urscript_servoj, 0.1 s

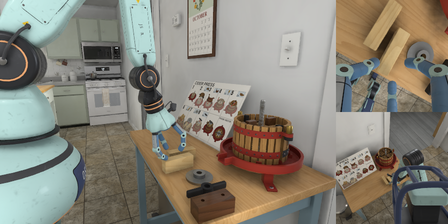R joints -1 29 142 -4 -14 90, 375 11 81, 32 2 -95, 8 -100 0, 51, tips 0 -34 147, 29 17 146, -29 17 146. Torso joints 320. Base. Camera 149 -559 351, 35 91 -22, 93 -37 -2
servoj([-0.0168, 0.5089, 2.4812, -0.0703, -0.2409, 1.5777])
rq_move(163)
set_thumb([0.000, -0.034, 0.147])
set_index([0.029, 0.017, 0.146])
set_middle([-0.029, 0.017, 0.146])
set_torso([0.320])
set_base([0.000, 0.000, 0.0000])

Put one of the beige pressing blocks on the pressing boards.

servoj([-0.0140, 0.5483, 2.4655, -0.0685, -0.2648, 1.5728])
